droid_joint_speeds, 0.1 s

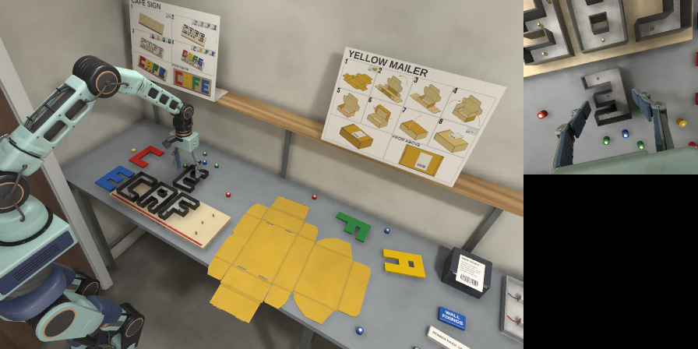R joints 8 55 3 79 -3 46 -7, 611 -60 843, -2 0 -100, -6 100 0, 91. Torso joints 394. Base. Camera -151 -836 1760, 66 36 -66, 52 -85 5

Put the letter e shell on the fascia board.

[0.01, 0.02, 0.00, -0.04, 0.00, 0.01, -0.01, 0.34, 0.000, 0.000, 0.000, 0.00]
